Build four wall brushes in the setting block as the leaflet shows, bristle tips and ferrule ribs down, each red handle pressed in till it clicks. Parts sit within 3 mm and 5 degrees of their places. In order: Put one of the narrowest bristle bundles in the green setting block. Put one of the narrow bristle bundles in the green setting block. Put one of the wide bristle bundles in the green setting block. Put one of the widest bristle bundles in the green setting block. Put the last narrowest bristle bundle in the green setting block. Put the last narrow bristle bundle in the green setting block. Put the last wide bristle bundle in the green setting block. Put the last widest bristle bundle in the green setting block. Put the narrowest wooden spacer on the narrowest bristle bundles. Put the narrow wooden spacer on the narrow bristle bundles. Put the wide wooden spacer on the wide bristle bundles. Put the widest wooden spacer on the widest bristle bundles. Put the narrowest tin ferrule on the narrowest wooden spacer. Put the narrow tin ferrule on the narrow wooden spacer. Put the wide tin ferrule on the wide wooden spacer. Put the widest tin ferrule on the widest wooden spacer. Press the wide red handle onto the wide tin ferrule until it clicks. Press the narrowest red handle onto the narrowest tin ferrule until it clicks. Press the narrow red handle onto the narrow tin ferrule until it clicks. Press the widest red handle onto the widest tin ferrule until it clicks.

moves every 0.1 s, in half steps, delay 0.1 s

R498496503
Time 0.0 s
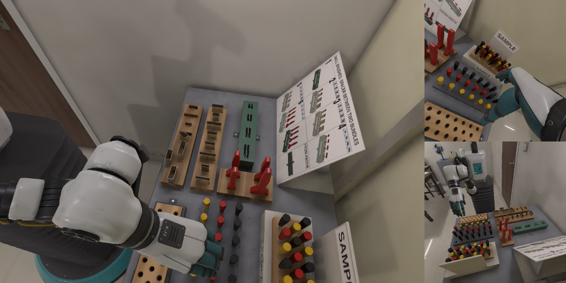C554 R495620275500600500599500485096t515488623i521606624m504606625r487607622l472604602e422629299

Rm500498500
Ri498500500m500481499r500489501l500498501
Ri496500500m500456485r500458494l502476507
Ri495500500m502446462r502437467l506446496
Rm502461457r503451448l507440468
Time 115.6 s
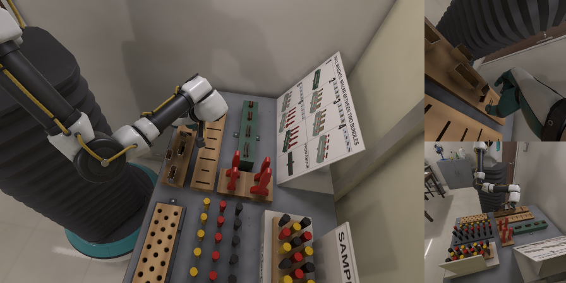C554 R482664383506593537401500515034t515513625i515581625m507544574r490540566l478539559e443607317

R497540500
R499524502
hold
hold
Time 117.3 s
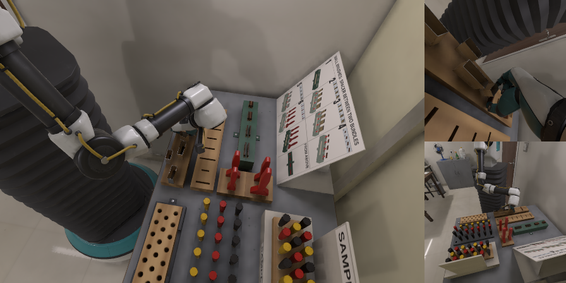C554 R482671383506593537401500516024t515520624i515574625m506544569r490540562l479539556e442609320

R499496502
R499482502m500500497r500501497l500501498
R500466500500502500500
R507452501500512500500m500500497r500501498l500501498
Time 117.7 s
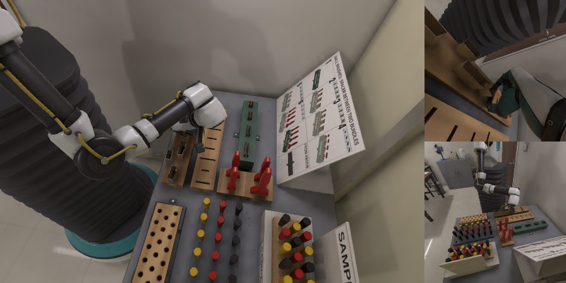C554 R482669383506593537401500516024t515519624i515573625m506544566r490540559l479540553e442609320

R517448501500524500500
R529450502500536500500t501522495m500501498r499501499l500501499
R537456501500542500500
R546466503502546501500
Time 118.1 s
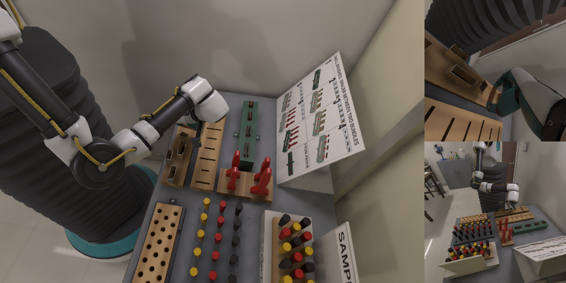C554 R486660383512593535405500532025t515519624i515573625m506544563r490541557l478541552e445605312

R553474503502546501500r500501499l500501499
R560484504500546500500
R566490503500544500500
R570496504501544498500
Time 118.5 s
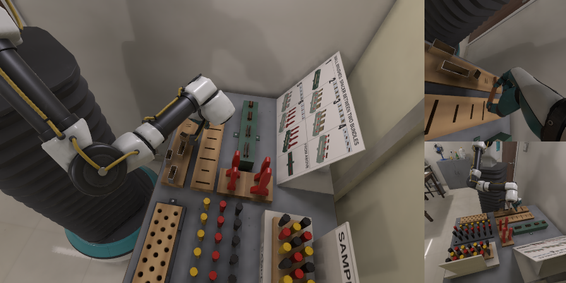C554 R497656383521593530419500559025t515519624i515573625m506545563r490542556l478542551e449599306

R573498504501544498500
R576498503500546497500
R576496503498546499500
R573496504498546499500
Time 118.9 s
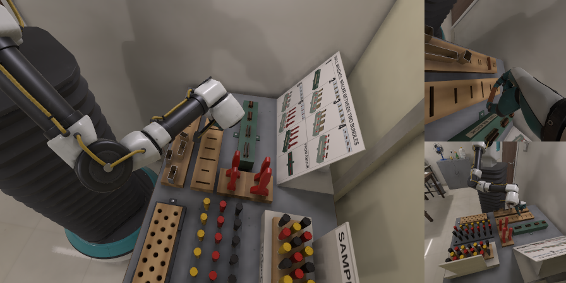C554 R512656383529593522440500580025t515519624i515573625m506545563r490542556l478542551e452598308

R573496504501546498500
R569498503501544498500
R566500503498544499500
R560500504498546499500
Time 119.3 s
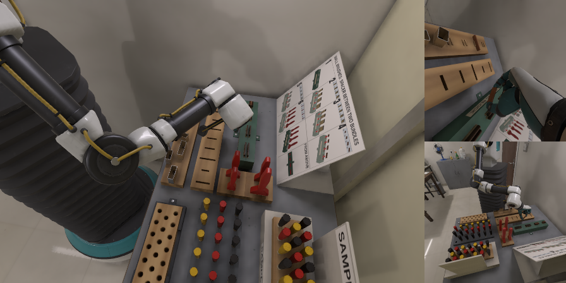C554 R526656383534593513466499594025t515519624i515573625m506545563r490542556l478542551e454599312

R555500505498546499500
R545500504500546497500
R538500504500544497500
R525500504500540497500
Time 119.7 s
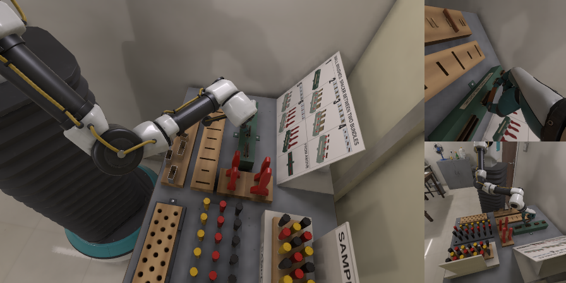C554 R537657383537593502496500600025t515519624i515573625m506545563r490542556l478542551e454601319

R516498502500534500500
R505498504500522500500
R502496501
hold
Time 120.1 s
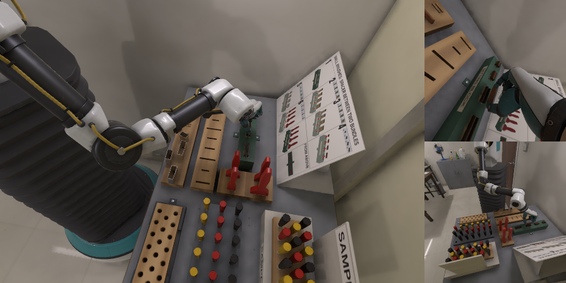C554 R540657383536593495515500599025t515519624i515573625m506545563r490542556l478542551e452604323

hold
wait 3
R496496499
hold
hold
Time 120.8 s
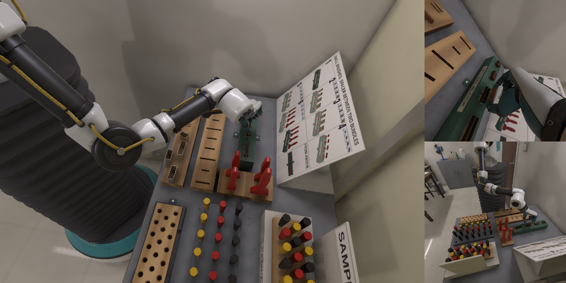C554 R540657383536593495515500599025t515519624i515573625m506545563r490542556l478542551e452604323

hold
R496506502499500489500
R495516504499500479500
R492522504498500480500
R496518502
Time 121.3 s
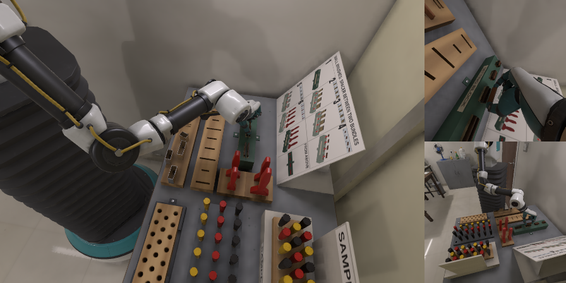C554 R540659383542591494515499599025t515519624i515573625m506545563r490542556l478542551e449605322

R497512500
hold
hold
hold
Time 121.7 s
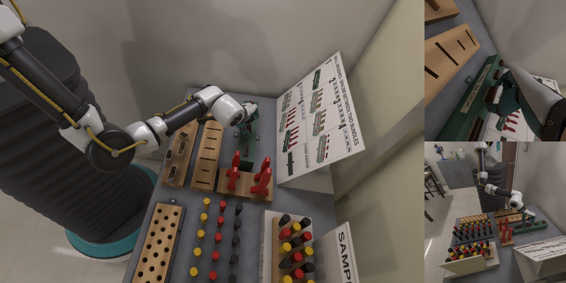C554 R540662383546589493515499599025t515519624i515573625m506545563r490542556l478542551e447607323

R497504500
R497512500
R499514502
R499512502
